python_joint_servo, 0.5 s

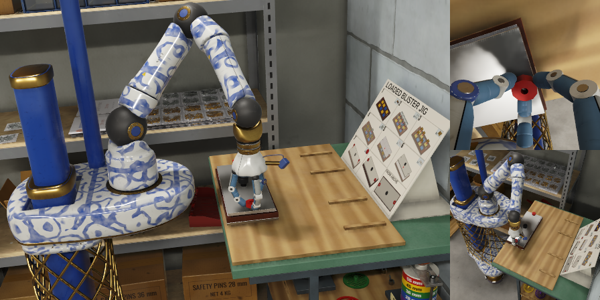R joints -31 38 -68 129 51 48 66, 372 -151 69, 0 0 -100, -73 -68 0, 23, tips 0 -19 146, 17 9 146, -18 10 146. Torso joints 543. Base. Camera 195 -1430 766, 8 92 -39, 99 -12 -6
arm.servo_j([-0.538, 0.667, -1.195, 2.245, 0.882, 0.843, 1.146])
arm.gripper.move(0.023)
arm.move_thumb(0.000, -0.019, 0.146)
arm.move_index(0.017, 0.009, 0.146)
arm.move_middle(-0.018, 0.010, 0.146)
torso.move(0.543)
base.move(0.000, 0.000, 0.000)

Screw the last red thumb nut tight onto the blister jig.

arm.servo_j([-0.612, 0.831, -1.344, 2.243, 1.036, 0.995, 1.903])
arm.gripper.move(0.026)
arm.move_thumb(0.000, -0.021, 0.146)
arm.move_index(0.018, 0.009, 0.146)
arm.move_middle(-0.019, 0.010, 0.146)
